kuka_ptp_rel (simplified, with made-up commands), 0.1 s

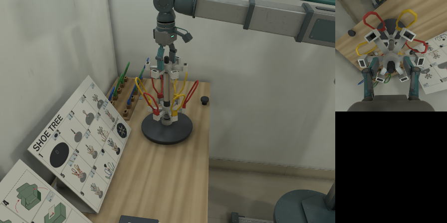R joints 5 96 142 142 0 -96 23, 786 -67 317, -1 0 -100, 47 88 -1, 62. Torso joints 705. Base. Camera 652 834 749, 12 -80 -59, -99 -14 -1

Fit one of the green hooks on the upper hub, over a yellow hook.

PTP_REL {A1 0.00, A2 0.15, A3 0.1, A4 0.1, A5 0.00, A6 -0.15, A7 0.00}
